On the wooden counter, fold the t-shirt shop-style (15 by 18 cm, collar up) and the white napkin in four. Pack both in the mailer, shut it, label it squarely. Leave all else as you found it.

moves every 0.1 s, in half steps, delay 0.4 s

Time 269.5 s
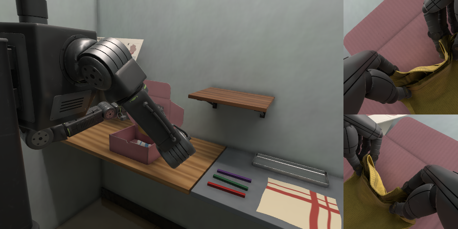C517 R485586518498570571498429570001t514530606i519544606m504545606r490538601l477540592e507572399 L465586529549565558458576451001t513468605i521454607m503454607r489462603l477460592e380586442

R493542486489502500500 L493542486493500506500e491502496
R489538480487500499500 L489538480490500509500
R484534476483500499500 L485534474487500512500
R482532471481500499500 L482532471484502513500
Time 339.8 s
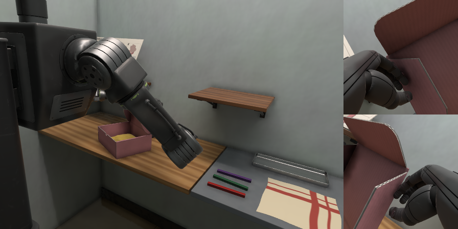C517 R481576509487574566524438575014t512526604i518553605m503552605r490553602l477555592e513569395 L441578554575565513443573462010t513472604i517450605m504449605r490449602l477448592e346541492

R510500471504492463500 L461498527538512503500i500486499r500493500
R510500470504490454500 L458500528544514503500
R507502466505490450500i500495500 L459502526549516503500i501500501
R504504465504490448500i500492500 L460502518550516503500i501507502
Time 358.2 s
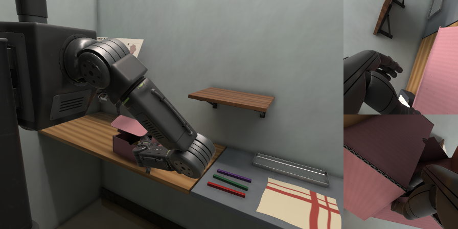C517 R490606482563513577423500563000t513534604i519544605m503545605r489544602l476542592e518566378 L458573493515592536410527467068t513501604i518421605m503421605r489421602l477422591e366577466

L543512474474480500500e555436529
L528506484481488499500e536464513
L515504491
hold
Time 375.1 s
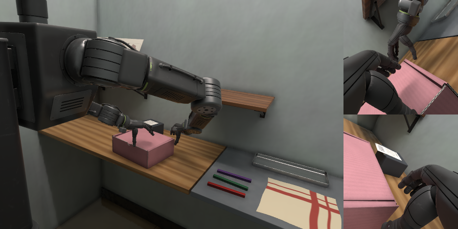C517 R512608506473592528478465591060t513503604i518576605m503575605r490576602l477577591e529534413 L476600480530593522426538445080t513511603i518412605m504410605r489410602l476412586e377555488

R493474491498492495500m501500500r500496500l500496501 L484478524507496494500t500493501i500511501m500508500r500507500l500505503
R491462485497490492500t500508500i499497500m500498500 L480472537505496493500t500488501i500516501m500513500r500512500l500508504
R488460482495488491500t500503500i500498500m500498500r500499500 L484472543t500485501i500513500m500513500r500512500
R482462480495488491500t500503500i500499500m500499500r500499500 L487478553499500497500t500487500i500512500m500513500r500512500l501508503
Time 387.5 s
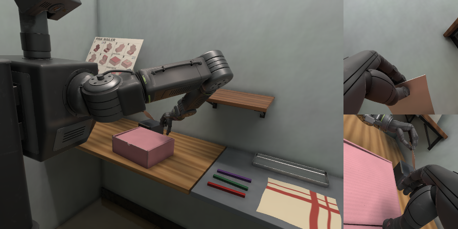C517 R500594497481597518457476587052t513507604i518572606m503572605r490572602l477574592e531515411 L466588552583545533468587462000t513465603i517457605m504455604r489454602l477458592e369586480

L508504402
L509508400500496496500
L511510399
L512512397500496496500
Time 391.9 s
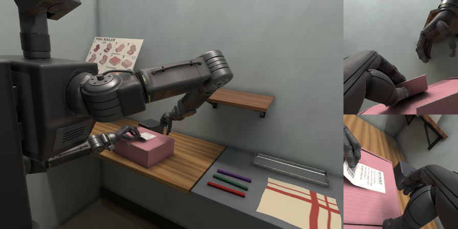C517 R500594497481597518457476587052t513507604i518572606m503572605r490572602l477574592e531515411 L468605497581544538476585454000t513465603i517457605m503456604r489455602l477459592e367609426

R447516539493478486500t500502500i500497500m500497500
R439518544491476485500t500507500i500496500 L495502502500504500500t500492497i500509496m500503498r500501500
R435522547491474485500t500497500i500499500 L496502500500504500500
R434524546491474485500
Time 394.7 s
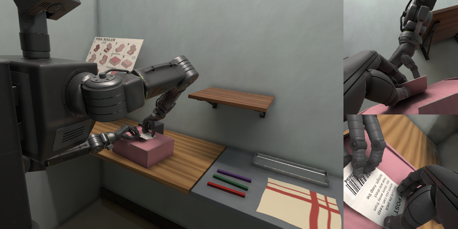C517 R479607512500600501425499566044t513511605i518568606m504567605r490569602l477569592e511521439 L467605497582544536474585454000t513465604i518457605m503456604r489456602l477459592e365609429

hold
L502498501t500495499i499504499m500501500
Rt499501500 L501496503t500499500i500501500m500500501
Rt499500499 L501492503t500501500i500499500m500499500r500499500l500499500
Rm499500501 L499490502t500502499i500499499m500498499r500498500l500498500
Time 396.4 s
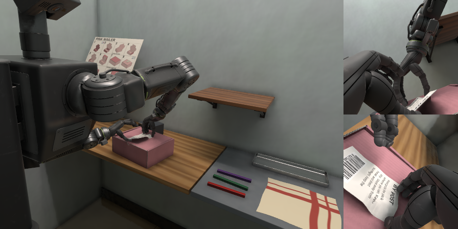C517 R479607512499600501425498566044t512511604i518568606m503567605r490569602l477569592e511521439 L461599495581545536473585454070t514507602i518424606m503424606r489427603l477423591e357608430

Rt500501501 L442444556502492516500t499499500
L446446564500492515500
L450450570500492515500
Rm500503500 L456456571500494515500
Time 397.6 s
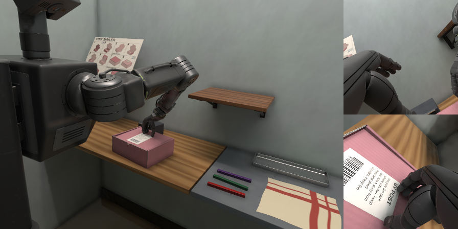C517 R479607512500600501425499566044t513511605i518568606m503569605r490569602l477569592e511521439 L439579517567560543460579452080t512510603i518413605m503411606r489410602l476412586e332588462

hold
hold
Rm500500501
Rm500499501
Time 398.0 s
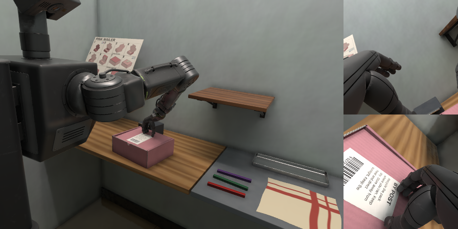C517 R479607512499600501425499566045t513511604i518568605m503569605r490569602l477569592e511521439 L438578519566561544460578452080t512510603i518413605m503411606r489410602l476412586e331586464

hold
hold
Rt500501501m499499501
hold
Rm499499500
hold
hold
Rt500501500
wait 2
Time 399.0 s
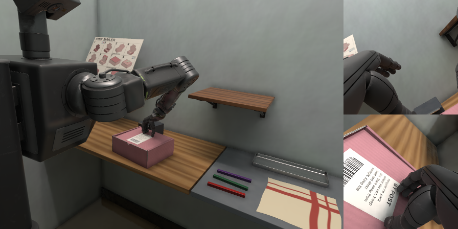C517 R479607512499600501425498566044t512511605i518567606m503568606r490569602l477569592e511521439 L438578519566561544460578452080t512510603i518412605m503411606r489410602l476412586e331586464

hold
Rm501499500
hold
hold
Rt500501499
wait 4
Rt500500501
Rm499500501
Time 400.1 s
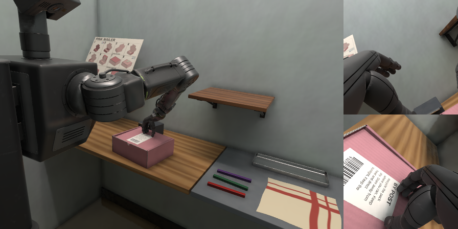C517 R479607512499600501425499566043t513511604i518568605m504567605r490569602l477569592e511521439 L438578519566561544460578452080t512510603i518412605m503411606r489410602l476412586e331586464

hold
Rt501499500
Rt501499500m500501500
hold
hold
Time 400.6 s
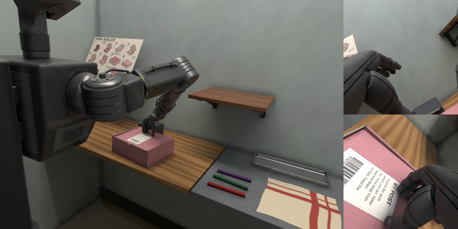C517 R479607512499600501425498566043t512512604i518568606m503567605r490569602l477569592e511521439 L438578519566561544460578452080t512510603i518412605m503411606r489410602l476412586e331586464

hold
hold
hold
Rt501498500
hold
hold
hold
Rt501498501m500502501
hold
hold
Rm500502500
Rt501497500
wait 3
Rt501497500
hold
Rt501496500
hold
Rm499500501
hold
hold
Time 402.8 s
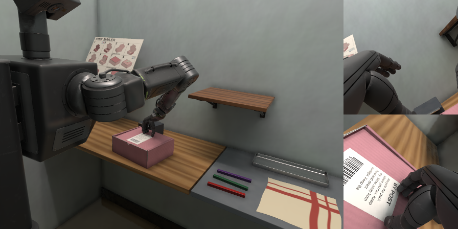C517 R479607512499600501425499566044t513511604i518568605m503568605r490569602l477569592e511521439 L438578519566561544460578452080t512510603i518412605m503411606r489410602l476412586e331586464

hold
hold
Rm500501500
hold
hold
Rt500498500
hold
hold
hold
Rt500499500
Rm501500500
hold
hold
Rm500500501
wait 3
Ri500499499
hold
Rt500500501
Ri500501501
Rt499500501i500501501
Rm499500500
hold
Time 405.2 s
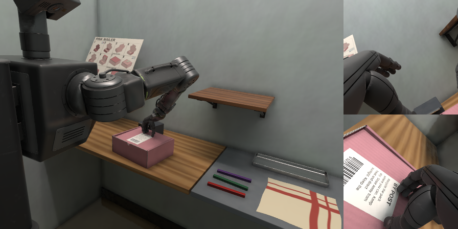C517 R479607512499600502425498566044t513511605i518567605m504568605r490569602l477569592e511521439 L438578519566561544460578452080t512510603i518412605m503411606r489410602l476412586e331586464

hold
R501502498t500499500
R499494497t500499499
R494490493
R487486488e508488490
R482490482t500501500
R479496476t500501500m501500500 L499500497
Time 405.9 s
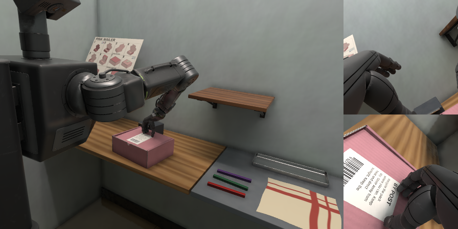C517 R479607512500600501425499566044t513511605i518568606m503568605r490569602l477569592e511521439 L438578519566561544460578452080t512510603i518412605m503411606r489410602l476412586e331586464

R483506478
R489514485
R493516491
R496516494
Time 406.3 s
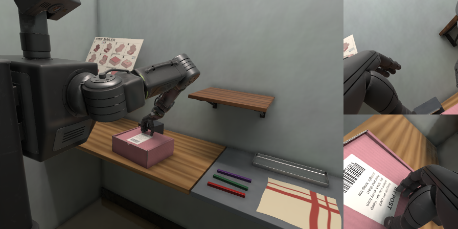C517 R477605510499600501425499566044t513511604i518568606m503568606r490569602l477569592e511519438 L438578519566561544460578452080t512510603i518412605m503411606r489410602l476412586e331586464

hold
hold
hold
hold
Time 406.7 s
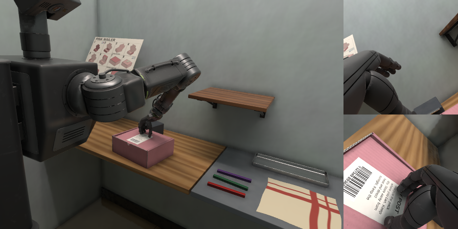C517 R476607508499600501425499566044t513511604i518568606m504568606r490569602l477569592e512519438 L439578519566561544460578452080t512510603i518412605m503411606r489410602l476412586e331586465

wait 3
R501500498
R500494496m499500500
R492490488
R484486476500502500500
R474492463500506500500
R468498457m501500500
R472510463500506500500
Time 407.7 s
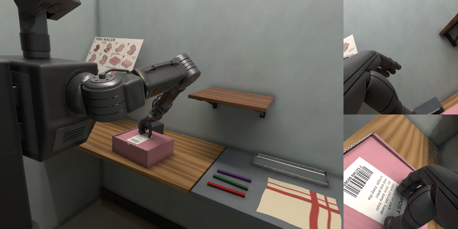C517 R475607508499600501425499566044t512511604i518568606m503568605r490569602l477569592e512519438 L439578519566561544460578452080t512510603i518412605m503411606r489410602l476412586e331586465

R480514475
R489516485
R495514491
R498512495
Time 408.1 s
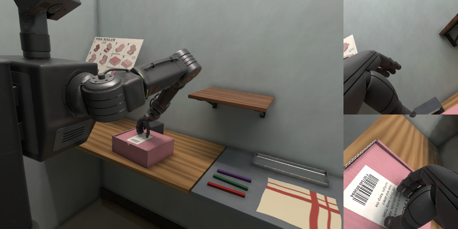C517 R472605504499600501426499568044t512511604i518568606m503568605r490569602l477569592e512515437 L438578519566561544460578452080t512510603i518412605m503411606r489410602l476412586e331586465

hold
hold
hold
hold
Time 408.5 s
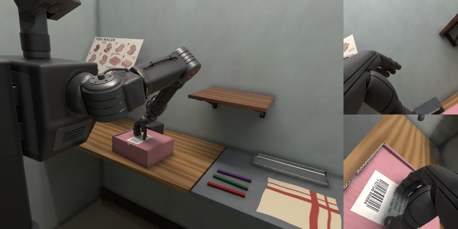C517 R470607501499600501428498569044t512511604i518568606m504568605r490569602l477569592e511514437 L439578519566561544460578452080t512510603i518412605m503411606r489410602l476412586e331586465

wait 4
Rt501500501
hold
Rm499500501
hold
hold
Rt502500500
hold
hold
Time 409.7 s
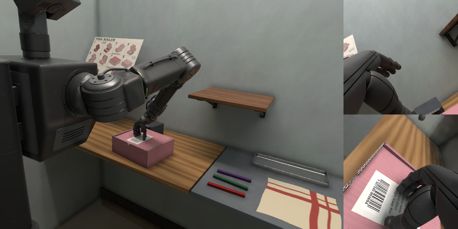C517 R470607501500600501427499569044t512511605i518568606m503567605r490569602l477569592e511514437 L438578519566561544460578452080t512510603i518412605m503411606r489410602l476412586e331586465

Rt502500499
Rm500501500
hold
R501506498
hold
Rm501500501
hold
Rt501500501
hold
Rt500500501
Rm500501500
hold
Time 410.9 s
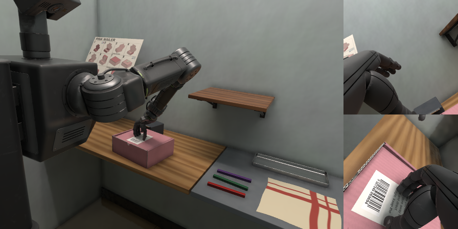C517 R470607501499600502428498569044t514511604i518568606m504567605r490569602l477569592e512514437 L439578519566561544460578452080t512510603i518412605m503411606r489410602l476412586e331586465

Rt499499500
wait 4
Rt499499500m499501501
hold
hold
hold
Rm500501500
hold
Rt499498499
hold
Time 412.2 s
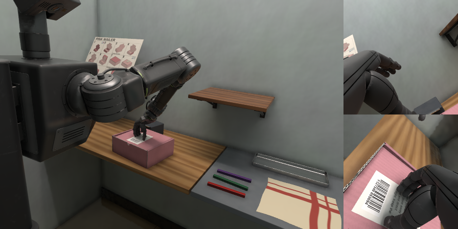C517 R470607501499600501427499569044t513511605i518568606m503567605r490569602l477569592e511514437 L438578519566561544460578452080t512510603i518412605m503411606r489410602l476412586e331586465

hold
R501500498t499499500
R500494496
R492488488
R484486476t500501501
R472492463
R467500454t501501500m500499500
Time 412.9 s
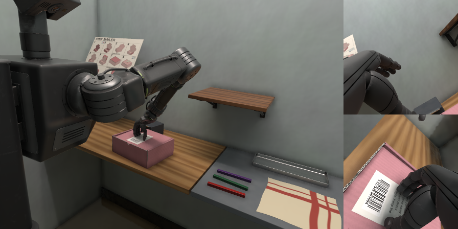C517 R470607501499600501427498569045t512510604i518568606m503568605r490569602l477569592e512514437 L439578519566561544460578452080t512510603i518412605m503411606r489410602l476412586e331586465

R471510460
R479514472
R489516485
R495516491
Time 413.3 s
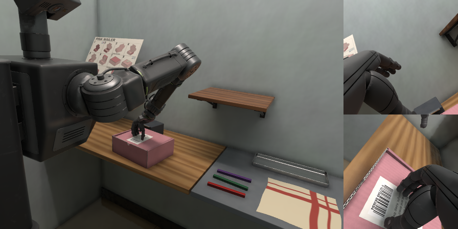C517 R467606497499600502428498569045t512510605i518568606m503568605r490569602l477569592e511511436 L439578519566561544460578452080t512510603i518412605m503411606r489410602l476412586e331586465

hold
hold
hold
hold
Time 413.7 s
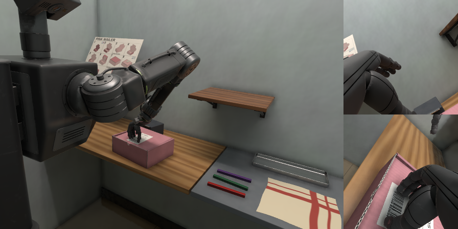C517 R464607493499600501428498569044t513511604i518568606m503568605r490569602l477569592e510510436 L438578519566561544460578452080t512510603i518412605m503411606r489410602l476412586e331586465

hold
hold
Rt500501501
Rm501501501
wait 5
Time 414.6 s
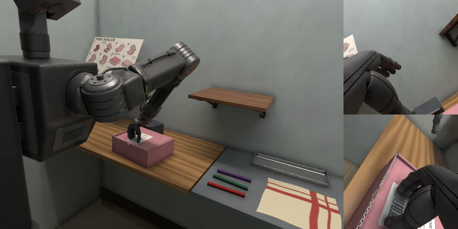C517 R464608493499600501428499569044t513511605i518568606m503568605r490569602l477569592e510510437 L438578519566561544460578452080t512510603i518412605m503411606r489410602l476412586e331586465

Rm500501500
hold
hold
Rt500500499
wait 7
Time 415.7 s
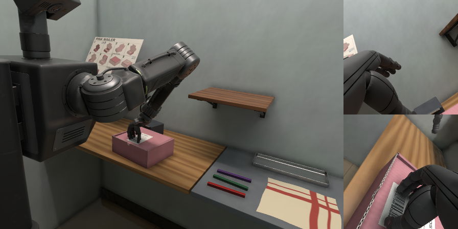C517 R464608493499600502427498569044t512511604i518568606m504568605r490569602l477569592e510510437 L438578519566561544460578452080t512510603i518412605m503411606r489410602l476412586e331586465

R502504501t500500501m500500501
R503504503
R507504505
R508504507
R508504507m499501500
R506504507
R505504504
R503504503
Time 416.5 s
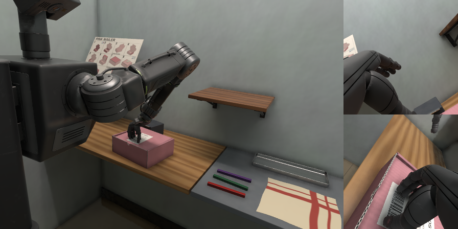C517 R464608494499600501427499569044t514511605i518568606m504567605r490569602l477569592e510510437 L438578519566561544460578452080t512510603i518412605m503411606r489410602l476412586e331586465

Rt497501499
R502504501
hold
hold
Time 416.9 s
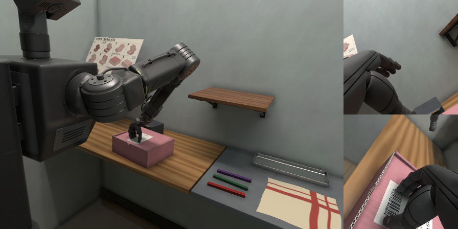C517 R465608495499600501428499569044t514511605i518568606m503568605r490569602l477569592e510511437 L438578519566561544460578452080t512510603i518412605m503411606r489410602l476412586e331586465

Rt499500500
hold
hold
Rm500501501
Rt500499501
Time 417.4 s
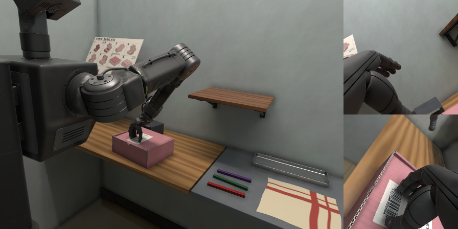C517 R465608495499600501427498569043t512511604i518568606m503567605r490569602l477569592e511511437 L438578519566561544460578452080t512510603i518412605m503411606r489410602l476412586e331586465

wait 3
Rm500501500
Rt501499500
hold
hold
Rt501498500
hold
hold
Rt501498499
hold
hold
Rt500500501
Rt500501501
hold
hold
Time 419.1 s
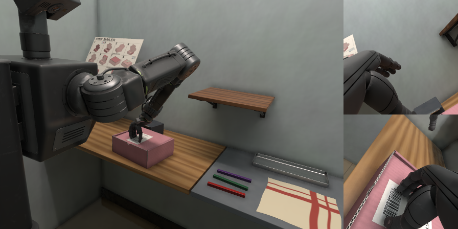C517 R465608495499600501427499569045t513510604i518568606m503568605r490569602l477569592e511511437 L438578519566561544460578452080t512510603i518412605m503411606r489410602l476412586e331586465

hold
Rt499501500
Rt499502500
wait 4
Rm501500501
hold
Rt499502499
hold
hold
Rt500499500
Rm499500500
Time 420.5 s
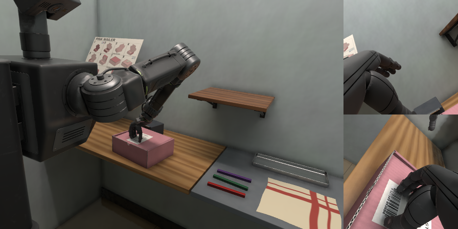C517 R465608495499600502428498569043t512512604i518568606m504568606r490569602l477569592e511511437 L439578519566561544460578452080t512510603i518412605m503411606r489410602l476412586e331586465

hold
hold
hold
Rt501499501
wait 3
Rm501500500
hold
Rt501498500
Rm500501500
hold
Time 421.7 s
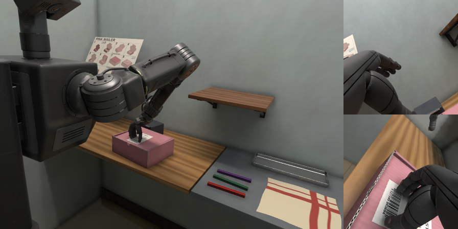C517 R465608495499600501427499569043t512512605i518568606m504567605r490569602l477569592e510511437 L438578519566561544460578452080t512510603i518412605m503411606r489410602l476412586e331586465

hold
hold
Rt501497500
hold
hold
Rm499501500
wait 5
Rm500500501
R501500498t501492500i500505500m501506501r500505500l500506500
R501492498t501485499i500511500m501513500r500511500l501508499
R503482497t500482499i500515500m501521500r500515500l501510497
R504470495503504503500t499485498i500515498m500522498r500516500l500510496
R509462493508508507500t499492499i500510498m500510499
R516456487513512510500m500502500l499507496
R529454482517516511500m500498501
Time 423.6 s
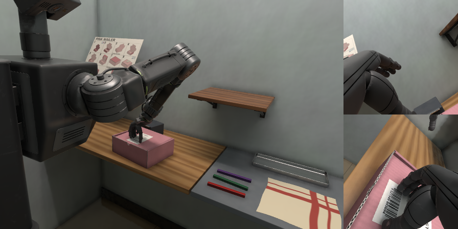C517 R465607495499600501427499569057t514503605i518573606m503573606r490574603l477575592e511511436 L439578519566561544460578452080t512510603i518412605m503411606r489410602l476412586e331586465

R543452474518518514500i500501500
R553452470520518515500m500499500
R559456466520518515500
R565460464520518515500
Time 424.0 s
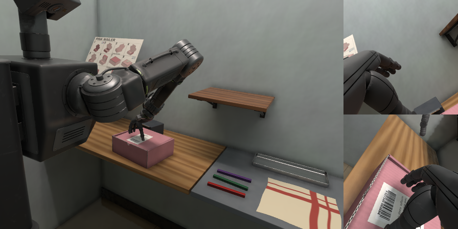C517 R466602495497600504430494571081t513489603i518588604m504591605r490589603l477584588e513508433 L438578519566561544460578452080t512510603i518412605m503411606r489410602l476412586e331586465

R570466462520518515500
R575470459518518514500
R582474453518518514500
R587476451519518512500
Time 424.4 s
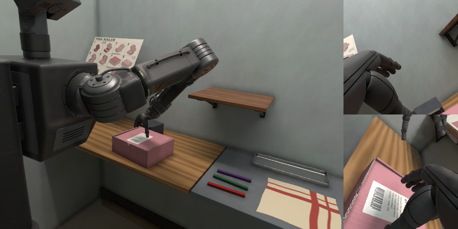C517 R473595491490598515438482576081t513489603i518589604m504590605r490589603l477585587e524507421 L439578519566561544460578452080t512510603i518412605m503411606r489410602l476412586e331586465

R590478450519518512500
R587482451521518513500
R581484455520518515500
R570488462518516514500
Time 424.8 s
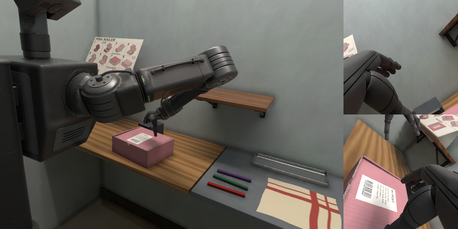C517 R485589485485595527447470579081t513489603i518589604m504590605r490589603l477585587e534512403 L439578519566561544460578452080t512510603i518412605m503411606r489410602l476412586e331586465

R556492469515514511500
R539496479510510506500
R521498487
hold
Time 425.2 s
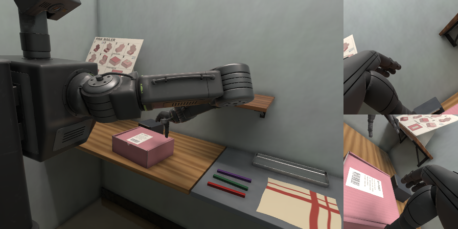C517 R498586479482591538457458580081t513489603i518589604m504590605r490590603l477585587e540522382 L439578519566561544460578452080t512510603i518412605m503411606r489410602l476412586e331586465

R502500496
hold
hold
hold
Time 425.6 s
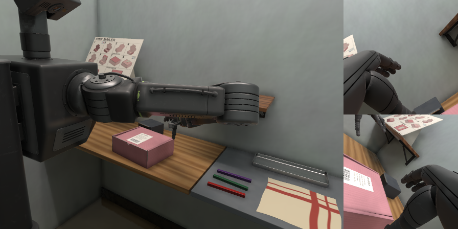C517 R505584475480587545465450579081t513489603i518589604m504590605r490590603l477585587e540530371 L439578519566561544460578452080t512510603i518412605m503411606r489410602l476412586e331586465

hold
hold
hold
hold
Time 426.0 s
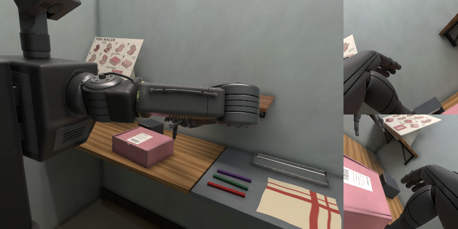C517 R506584475480587546465450579081t513489603i518589604m504590605r490590603l477585587e540530370 L439578519566561544460578452080t512510603i518412605m503411606r489410602l476412586e331586465

hold
hold
hold
hold
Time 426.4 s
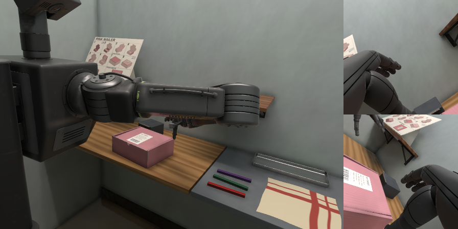C517 R506584475480587546465450579081t513489603i518589604m504590605r490590603l477585587e540530370 L439578519566561544460578452080t512510603i518412605m503411606r489410602l476412586e331586465

hold
hold
hold
hold
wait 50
done
